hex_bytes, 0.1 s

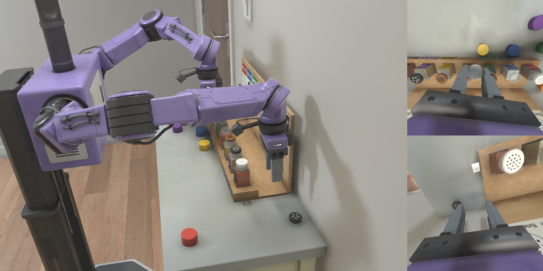R 147 546 798, 5 100 2, -9 -1 100, 47. L -15 507 1103, -1 100 0, 3 0 100, 32. Base. Camera 660, -3 47 88, 100 7 0

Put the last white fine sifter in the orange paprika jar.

7B17368A17FD7AC7D680D76E7D3828800800800C41800800800
